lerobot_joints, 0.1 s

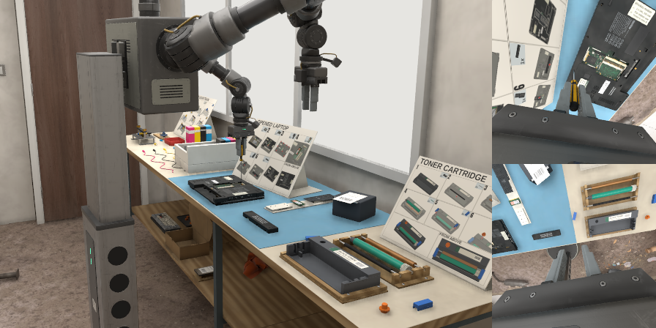R joints 128 40 -123 123 -69 20 -12, 449 -290 1241, 0 0 -100, 0 -100 0, 30. L joints 86 35 -126 75 -52 6 -130, 566 369 955, 0 0 -100, -99 -11 0, 14. Torso joints 932. Base. Camera -498 -1609 1457, 47 85 -24, 88 -48 0
{"right_j1.pos": 127.8, "right_j2.pos": 40.2, "right_j3.pos": -123.3, "right_j4.pos": 122.9, "right_j5.pos": -68.8, "right_j6.pos": 19.7, "right_j7.pos": -11.7, "right_grip.pos": 27, "left_j1.pos": 86.2, "left_j2.pos": 34.7, "left_j3.pos": -125.7, "left_j4.pos": 74.7, "left_j5.pos": -52.5, "left_j6.pos": 6.1, "left_j7.pos": -130.5, "left_grip.pos": 12, "t1.pos": 932.0, "forward.pos": 0.0, "left.pos": 0.0, "turn_left.pos": 0.0}

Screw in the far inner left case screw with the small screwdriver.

{"right_j1.pos": 127.9, "right_j2.pos": 40.2, "right_j3.pos": -123.3, "right_j4.pos": 123.0, "right_j5.pos": -68.8, "right_j6.pos": 19.7, "right_j7.pos": -11.6, "right_grip.pos": 27, "left_j1.pos": 84.2, "left_j2.pos": 35.8, "left_j3.pos": -120.2, "left_j4.pos": 74.3, "left_j5.pos": -56.4, "left_j6.pos": 3.9, "left_j7.pos": -110.2, "left_grip.pos": 0, "t1.pos": 932.1, "forward.pos": 0.0, "left.pos": 0.0, "turn_left.pos": 0.0}
